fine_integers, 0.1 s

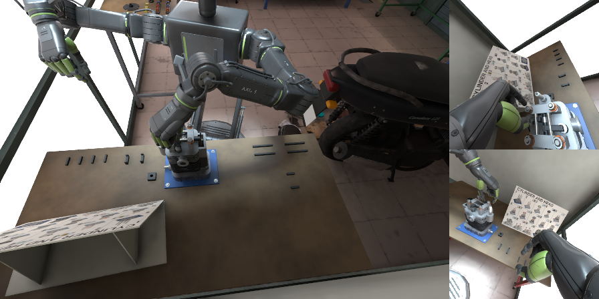R 405 -269 1093, -9 23 -97, 94 35 -1, 11, tips 15 28 124, 15 66 126, 7 43 74, -10 40 66, -21 39 59. L 523 34 1025, 1 0 -100, -67 74 -1, 12, tips 15 -28 124, 15 -65 125, 7 -44 73, -10 -40 65, -21 -39 59. Base. Camera 822 246 1498, -54 -10 -83, -24 97 3
40497,-26867,109262,-16703,-24056,-2016,1127,1463,2814,12444,1546,6569,12571,654,4314,7372,-964,4010,6592,-2110,3900,5928,52311,3399,102492,-11327,29173,-103,1200,1533,-2771,12399,1502,-6534,12505,658,-4408,7308,-980,-4019,6487,-2110,-3904,5861,0,0,0

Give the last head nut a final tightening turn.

40498,-26868,109262,-16702,-24054,-2014,1171,1515,2770,12424,1539,6545,12569,648,4323,7362,-969,4027,6598,-2096,3959,5855,51875,3546,103742,-11326,29172,-106,1189,1581,-2797,12397,1477,-6581,12478,657,-4394,7436,-983,-4021,6500,-2071,-3913,5886,-1,3,-1
